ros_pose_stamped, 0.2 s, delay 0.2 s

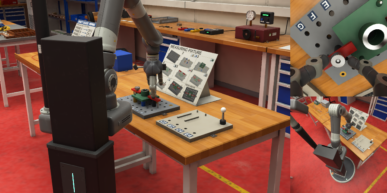R 515 -26 97, 0 0 -100, 94 34 0, 35, tips 0 -30 175, 30 124 158, 0 28 178, -30 125 157. Base. Camera -1105 -778 674, 85 42 -32, 44 -90 -3
pose: {position: {x: 0.5155, y: -0.0256, z: 0.0968}, orientation: {x: 0.572, y: 0.820, z: 0.000, w: 0.002}}
gripper: {position: 0.0350}
thumb: {thumb_x: 0.0000, thumb_y: -0.0303, thumb_z: 0.1754}
index: {index_x: 0.0303, index_y: 0.1236, index_z: 0.1580}
middle: {middle_x: 0.0000, middle_y: 0.0279, middle_z: 0.1777}
ring: {ring_x: -0.0303, ring_y: 0.1246, ring_z: 0.1570}
base: {forward: 0.0000, left: 0.0000, turn_left: 0.000}

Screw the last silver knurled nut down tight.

pose: {position: {x: 0.5152, y: -0.0261, z: 0.0965}, orientation: {x: 0.592, y: 0.806, z: 0.000, w: 0.002}}
gripper: {position: 0.0091}
thumb: {thumb_x: 0.0000, thumb_y: -0.0193, thumb_z: 0.1754}
index: {index_x: 0.0303, index_y: 0.1246, index_z: 0.1570}
middle: {middle_x: 0.0000, middle_y: 0.0169, middle_z: 0.1777}
ring: {ring_x: -0.0303, ring_y: 0.1251, ring_z: 0.1571}
